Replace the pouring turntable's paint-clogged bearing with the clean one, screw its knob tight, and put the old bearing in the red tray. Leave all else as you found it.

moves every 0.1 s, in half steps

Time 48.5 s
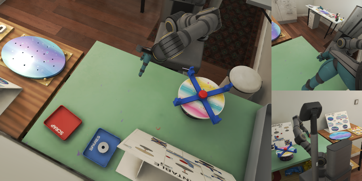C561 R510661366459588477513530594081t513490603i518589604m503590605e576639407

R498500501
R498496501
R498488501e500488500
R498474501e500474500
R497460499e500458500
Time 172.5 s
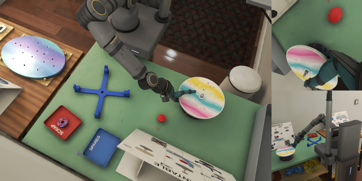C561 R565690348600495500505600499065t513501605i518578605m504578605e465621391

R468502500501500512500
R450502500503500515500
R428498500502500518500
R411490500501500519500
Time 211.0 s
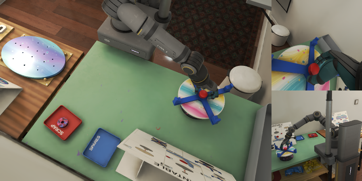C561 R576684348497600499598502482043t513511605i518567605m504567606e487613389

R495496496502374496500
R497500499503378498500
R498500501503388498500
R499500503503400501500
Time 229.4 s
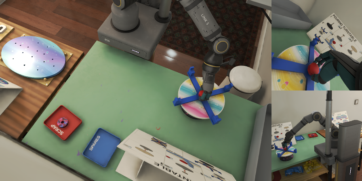C561 R576684348501600500474500403025t505520603i519559605m504558604e526596415

Rt516519495i498488497m500497499
R499498498t516516496i497490497m500499499
Rt512514497i497492498
R499498498500504500500t511512497i498493498m500500499
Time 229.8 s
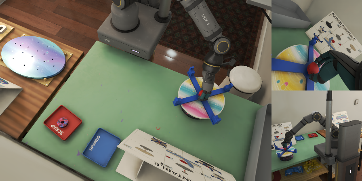C561 R576684348500600500473500404028t509519604i518560605m504558604e526597415

R501498497500510500500t511515497i499490498m500499500
R501498497500520500500t512522493i499486496m500496499
R501498497499526498500t513530489i499480494m500493498
R499498498499526498500t513533487i499479493m500493498
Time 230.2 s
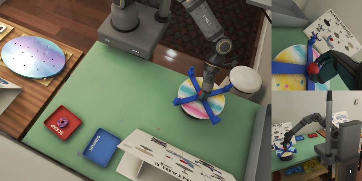C561 R576684348500600501466500406027t509519604i518559605m503558604e527598415

R499496498499520498500
Rt514531488i498480493m500495498
Rt515528490i497482494m500496499
R501496497500502500500t516525491i497485495m500498499
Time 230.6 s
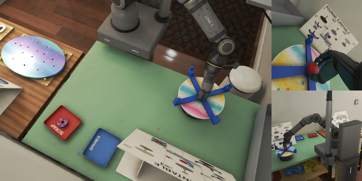C561 R576684348500600500457500410026t508519604i519559605m503557604e529599414

Rt515521494i497487497m500499500
Rt513518495i498489497m501500500
Rt509513497i499492498m501500500
Rt503504500i500497500m500499500
Rt500499500i501500500m499500500
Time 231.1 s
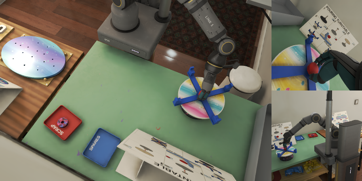C561 R576684348500600500457500410028t509518604i518560605m503558604e529599414

Ri500501500m499501500
Rt501499500i500502500m500502500
Rt502499500i500503500m500503500
Rt502494500i500506500m500506500
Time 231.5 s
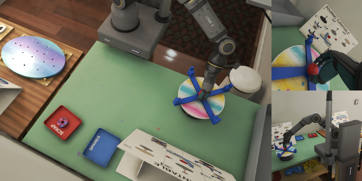C561 R576684348500600500457500410033t508515604i519562606m503560604e529600414

Rt504489500i499511500m500512501
Rt504484500i499515500m501516501
Ri499513500m501515501
Rt501493500i500507500m501508500
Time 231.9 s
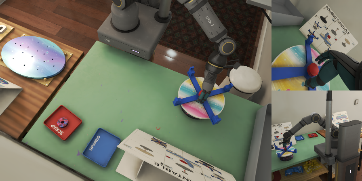C561 R576684348500600500456500410064t512501604i518578606m503577606e529600414

Rt501498500
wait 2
R497496499m500501500
R497490499
R497478499
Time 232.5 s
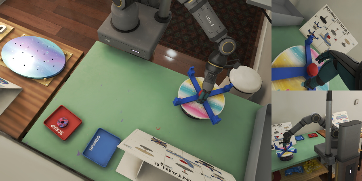C561 R576683348500600500456500410066t513500604i518579606m504579605e529599414

R499462498498496501500
R501444497496490501500
R506432494488476501500
R509426489478460500500
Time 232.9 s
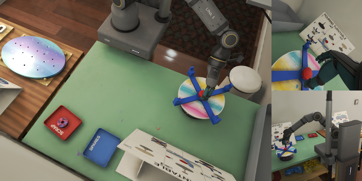C561 R577674347500600496464496407067t513500604i518579606m504579605e526596417

R515428483468438502500
R519432478461424502500e456456535
R520440477458420502500
R519448478462426501500
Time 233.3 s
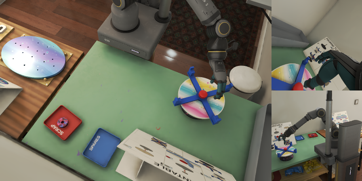C561 R580663343504597477501476403067t513500604i518579606m504579605e519588423

R513460484471442500500
R508474490481460501500
R503486493488478501500
hold
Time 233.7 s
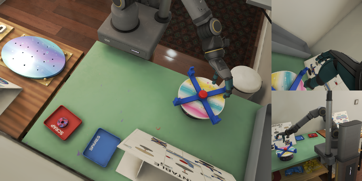C561 R582658341511593465528463411067t513500604i518579606m504579605e516585425

hold
hold
hold
hold
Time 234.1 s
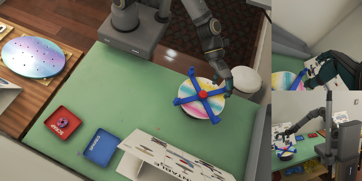C561 R582658340512593464529463412067t513500604i518579606m504579605e516585425

hold
hold
hold
hold
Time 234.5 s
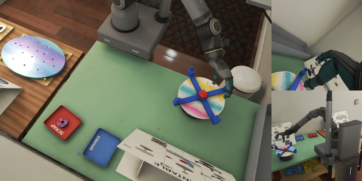C561 R582658340512593464529463412067t513500604i518579606m504579605e516585425

done
